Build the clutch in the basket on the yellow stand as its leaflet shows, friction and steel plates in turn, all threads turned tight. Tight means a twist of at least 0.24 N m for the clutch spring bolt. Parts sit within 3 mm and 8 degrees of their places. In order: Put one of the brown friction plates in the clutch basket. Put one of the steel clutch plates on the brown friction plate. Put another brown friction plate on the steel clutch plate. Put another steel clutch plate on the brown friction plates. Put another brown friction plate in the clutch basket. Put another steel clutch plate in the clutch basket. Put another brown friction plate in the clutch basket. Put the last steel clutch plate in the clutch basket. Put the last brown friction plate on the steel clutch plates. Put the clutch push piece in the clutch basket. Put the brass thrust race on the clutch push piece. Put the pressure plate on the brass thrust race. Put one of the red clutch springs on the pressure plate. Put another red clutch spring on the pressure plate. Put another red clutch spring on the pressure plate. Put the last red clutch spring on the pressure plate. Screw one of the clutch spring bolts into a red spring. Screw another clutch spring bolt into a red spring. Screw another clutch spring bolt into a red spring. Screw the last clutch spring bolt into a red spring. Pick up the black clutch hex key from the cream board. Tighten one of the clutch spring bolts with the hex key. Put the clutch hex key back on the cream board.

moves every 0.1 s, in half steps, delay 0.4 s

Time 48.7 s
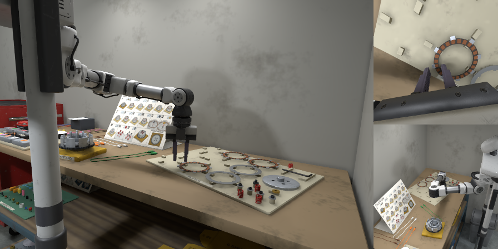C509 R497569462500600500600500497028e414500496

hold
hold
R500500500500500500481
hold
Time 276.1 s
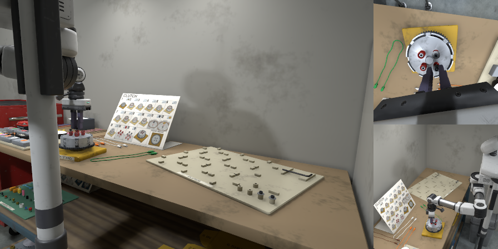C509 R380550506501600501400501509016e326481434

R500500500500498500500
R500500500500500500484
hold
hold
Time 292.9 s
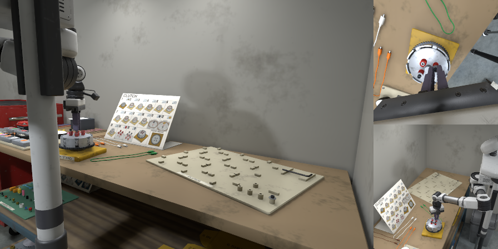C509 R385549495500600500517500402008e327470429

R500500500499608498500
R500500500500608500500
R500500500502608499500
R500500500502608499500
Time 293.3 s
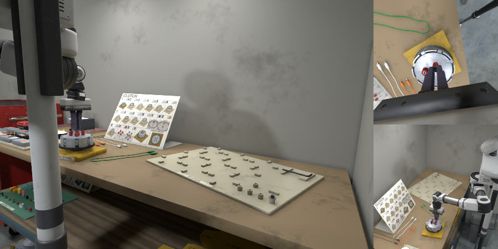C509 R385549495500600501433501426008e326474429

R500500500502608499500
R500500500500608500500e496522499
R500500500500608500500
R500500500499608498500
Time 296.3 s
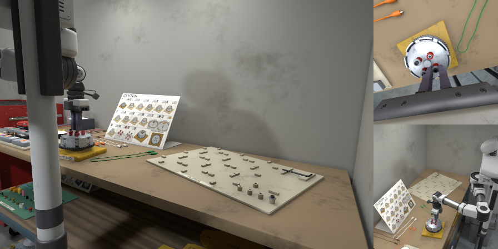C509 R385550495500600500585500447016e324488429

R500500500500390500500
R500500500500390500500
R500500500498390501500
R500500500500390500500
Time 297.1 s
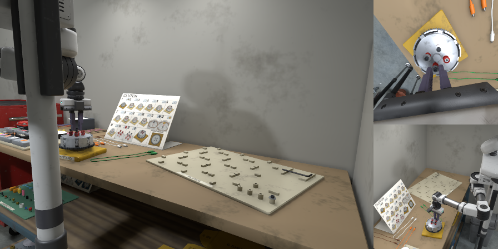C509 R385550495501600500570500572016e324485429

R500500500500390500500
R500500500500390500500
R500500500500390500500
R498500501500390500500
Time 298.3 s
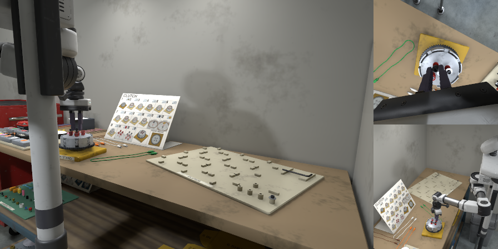C509 R385550495501600501403501477016e325477429

R500498500498390501500e503488501
R500500500498390501500
R500502500500390500500
R500500500500398500500
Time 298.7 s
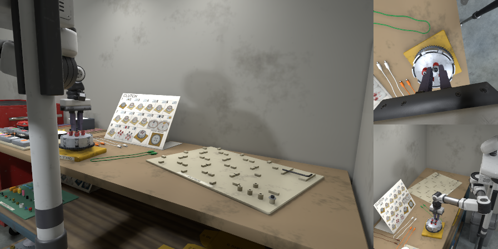C509 R385550495500600501450501413016e326473429

R499500498500436500500
R500500500500476500500
hold
R500500500500500500484
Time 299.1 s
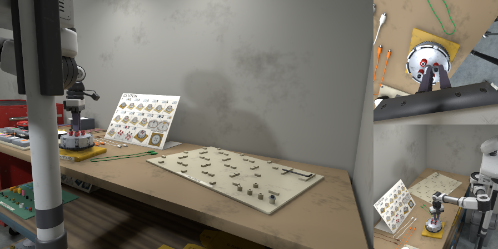C509 R385550495500600500529500404016e327470429

hold
hold
hold
hold
hold
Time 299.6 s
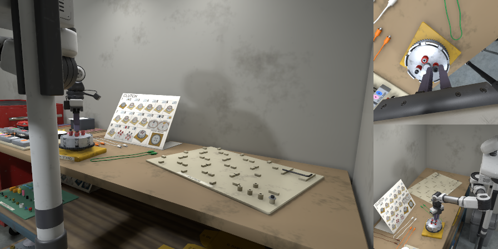C509 R385550495500600500547500412016e328468429

R500500500500508500500
R500500500500546500500
R500500500500588500500
R500500500500608500500e494522500
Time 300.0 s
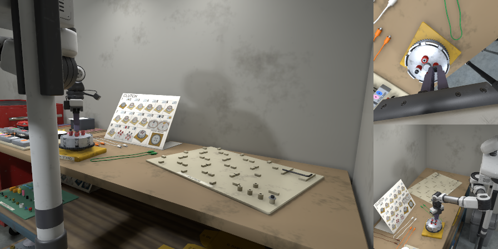C509 R385550495500600500547500412009e328468429

R500500500500610500500
R500500500500610500500
R500498500502610499500
R500498500501610497500e494524496
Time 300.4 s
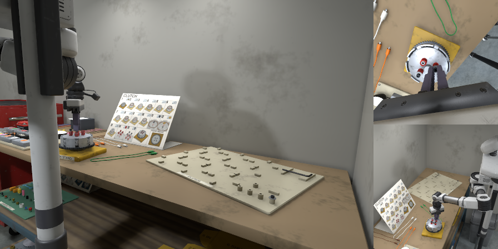C509 R385550495500600500515500401009e327469429

R500498500499610498500
R500498500502612499500
R500498500502612499500
R500498500500610500500
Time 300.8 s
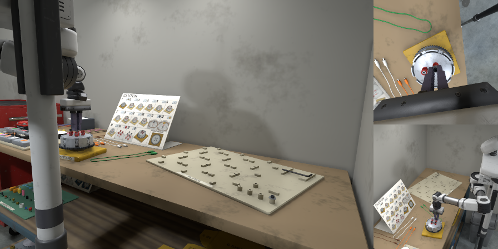C509 R385550495500600501438500422009e326473429

R500498500500610500500
R500498500502610499500
R500498500501610497500e497518497
R500498500499610498500
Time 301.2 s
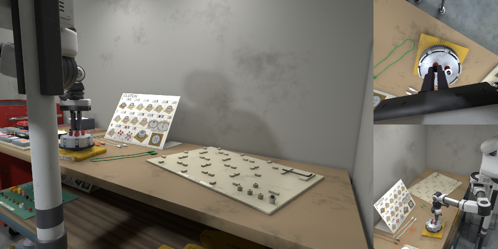C509 R385550495501600501400501493009e325477429

R500498500500612500500
R500498500502612499500
R500498500502610499500
R500498500500610500500e499516503
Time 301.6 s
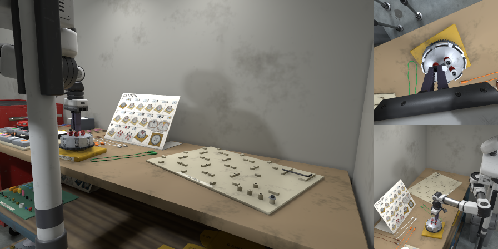C509 R385550495501600501427500568009e324480428

R502498499500610500500
R502498499500610500500
R500498500502612499500
R500498500501612497500
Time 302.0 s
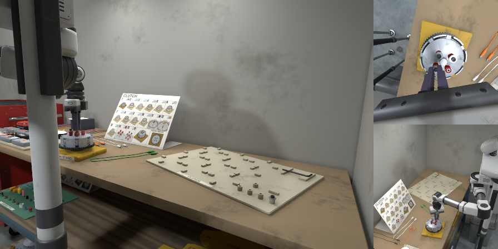C509 R385550495501600500501500600009e324483428

R500498500500610500500
R500498500500610500500
R502498499502610499500
R501498502502610499500
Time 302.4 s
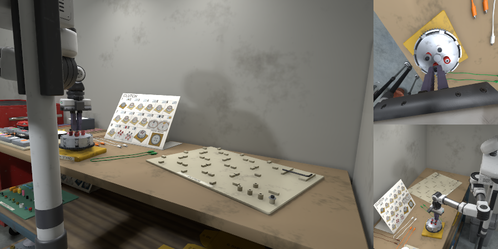C509 R385550495500600500575500567009e324485429

R501498502500604500510
R501498502500566500507
hold
R502500499
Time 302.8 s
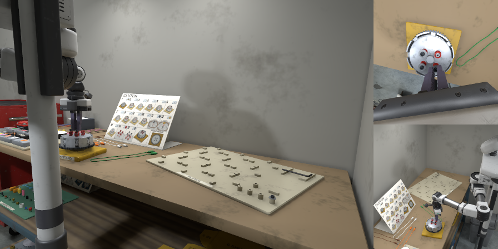C509 R385550495500600500600500491009e324487429

Re500508500
R500502500
hold
R500500500
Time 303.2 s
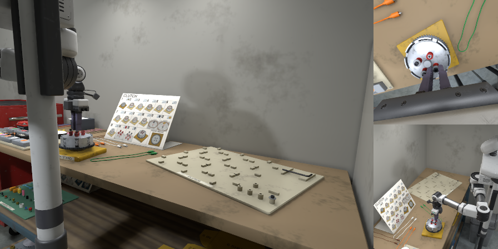C509 R385550495500600500583500444016e324487429

hold
R500500500500494500500
R500500500500456500500
R500500500500412500500
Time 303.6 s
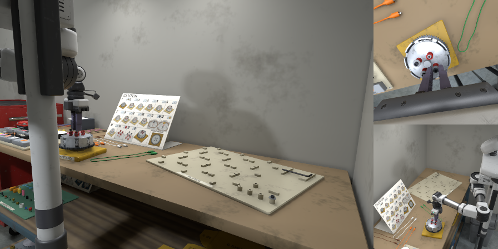C509 R385550495500600500583500444016e324488429

R500500500500392500500
R500500500500390500500
R500500500498390501500
R500500500498390501500
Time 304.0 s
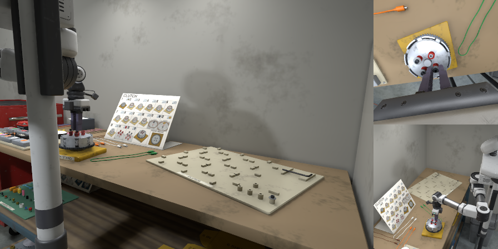C509 R385550495500600500594500465016e324488429

R500500500500390500500e499498498
R500498500500390500500
R500498500500390500500
R500500500500390500500
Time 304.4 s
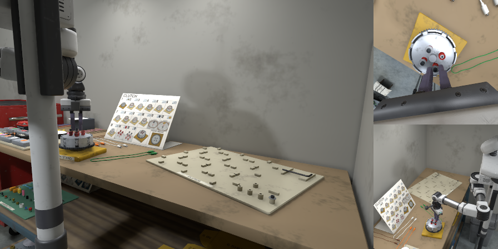C509 R385550495500600500594500535016e324486429

R500500500500390500500
R500500500500388500500
R500500500498388501500
R500500500498390501500
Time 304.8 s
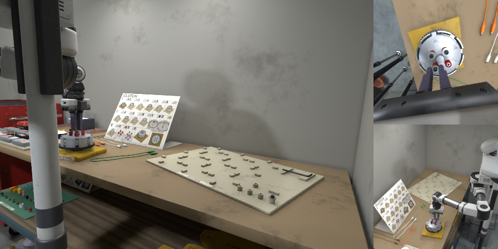C509 R385550495501600500538500593016e324484429

R500500500500390500500e502494499
R500500500500390500500
R498500501500390500500
R498500501500390500500
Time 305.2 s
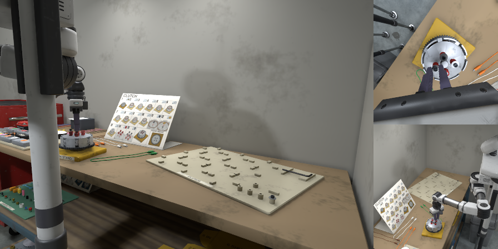C509 R385550495501600500448501585016e324482429

R500500500500390500500
R499500498498390501500
R500500500498390501500e503490503
R500500500498388501500
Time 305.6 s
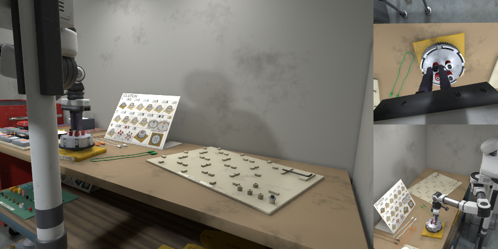C509 R385550495501600501402501520016e325480429

R500500500500388500500
R500500500501390502500
R500500500498390501500
R500500500498390501500e503486503
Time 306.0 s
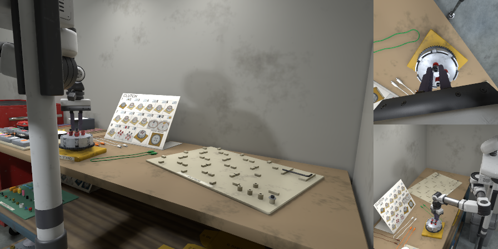C509 R385550495501600500419501441016e325476429

R500500500500390500500
R500500500500398500500
R500500500498436501500
R500500500500476500500
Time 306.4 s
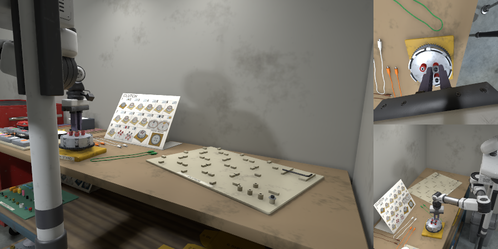C509 R385550495500600500478500402016e326472429

hold
R500498500500500500484
hold
R500500500
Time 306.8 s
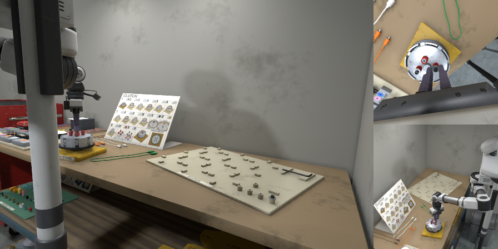C509 R385550495500600500546500411016e327469430

hold
hold
hold
R500500500500508500500
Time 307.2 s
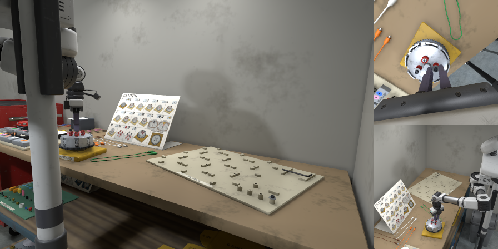C509 R385550495500600500547500412016e327469429

R500500500500546500500
R500500500500588500500
R500500500502606499500
R500500500502610499500e492526494
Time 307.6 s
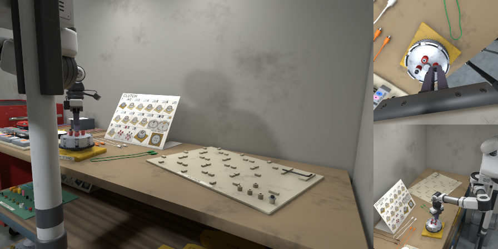C509 R385550495500600500546500411008e327469429

R500500500502610499500
R500500500500610500500
R500500500500612500500
R500500500502612499500
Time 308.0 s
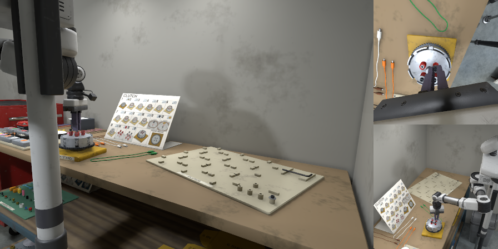C509 R385550495500600500484500401008e327472429

R500500500501610497500
R500500500499610498500
R500500500500610500500e496520499
R500500500502610499500
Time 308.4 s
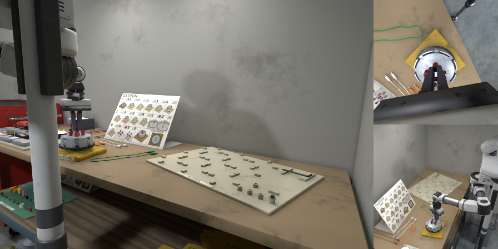C509 R385550495500600500423500437008e326476429

R500500500502610499500
R500500500500610500500
R500500500500612500500
R500500500500612500500
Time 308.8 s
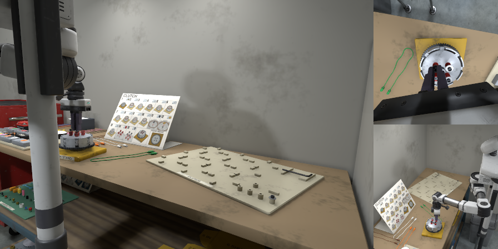C509 R385550495501600500403501524008e325479429

R500500500502610499500
R500500500501610497500e500514500
R500500500500610500500
R500500500500610500500
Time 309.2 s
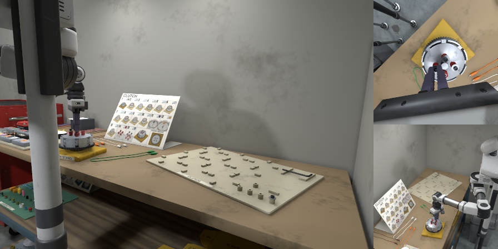C509 R385550495501600500452500588008e324482429

R500500500500612500500
R500500500502612499500e501516502
R501500502502610499500
R501500502500610500500
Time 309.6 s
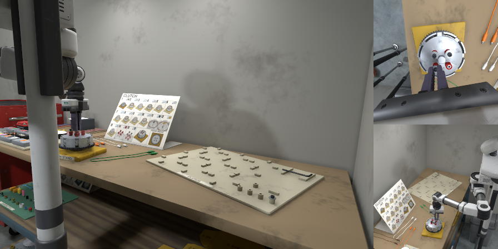C509 R385550495501600500522500598008e324484429

R501498502500610500500
R501498502501610497500
R501498502501612497500
R501498502502604499510
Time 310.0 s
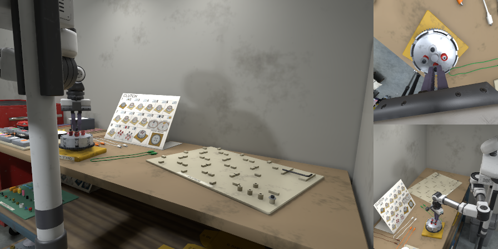C509 R385550495500600500587500550008e324486429

R501500502502564499508
R503500501502524499500
hold
hold
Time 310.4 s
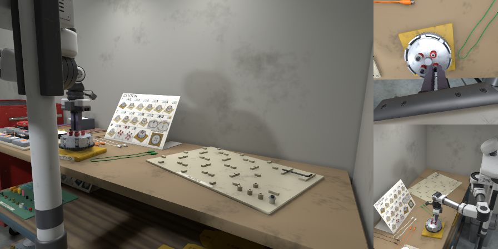C509 R385550495501600499595499470008e324488429

hold
hold
hold
R500500500498454501500
